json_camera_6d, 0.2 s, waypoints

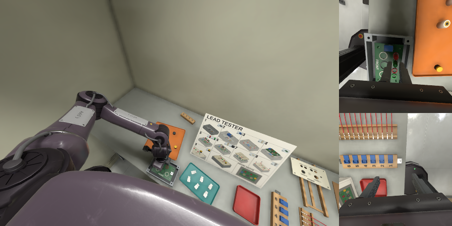R 447 497 359, 0 64 77, -45 69 -57, 80. L -39 294 659, 0 64 77, 45 -69 57, 18. Base. Head 20 50. Camera 756, 0 -64 -77
{"right": {"position": [0.447, 0.497, 0.359], "rotation": [0.891, 0.348, -0.290, -0.453, 0.689, -0.565], "gripper": 0.080}, "left": {"position": [-0.039, 0.294, 0.659], "rotation": [-0.895, -0.346, 0.283, 0.447, -0.691, 0.569], "gripper": 0.018}, "base": [0.000, 0.000, 0.000], "head": [0.352, 0.879]}

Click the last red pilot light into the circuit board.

{"right": {"position": [0.447, 0.497, 0.359], "rotation": [0.892, 0.348, -0.290, -0.453, 0.689, -0.565], "gripper": 0.080}, "left": {"position": [-0.039, 0.270, 0.649], "rotation": [-0.895, -0.346, 0.281, 0.446, -0.692, 0.567], "gripper": 0.029}, "base": [0.000, 0.000, 0.000], "head": [0.351, 0.879]}
